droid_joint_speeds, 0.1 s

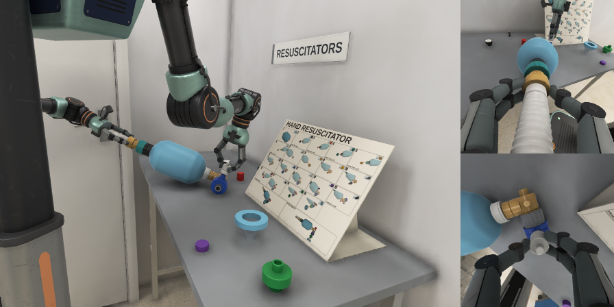R joints 12 2 83 16 -101 87, 464 -193 102, -10 24 -97, 8 -96 -25, 17, tips 0 -16 144, 12 17 145, -12 17 145. L joints -17 26 96 90 -65 6, 388 181 152, 30 -84 -46, -92 -38 11, 32, tips 0 24 144, 12 -25 146, -12 -24 146. Torso joints 937. Base. Camera -389 -606 396, 88 41 -25, 43 -90 4

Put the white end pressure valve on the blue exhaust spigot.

[0.04, 0.00, -0.15, 0.03, 0.06, -0.02, 0.99, 0.000, 0.000, 0.000, 0.000, 0.000, 0.000, 0.000, 0.000, 0.000, 0.00, 0.00, 0.00, 0.00, 0.00, 0.00, 0.87, 0.000, 0.000, 0.000, 0.000, 0.000, 0.000, 0.000, 0.000, 0.000, 0.000, 0.000, 0.000, 0.00]
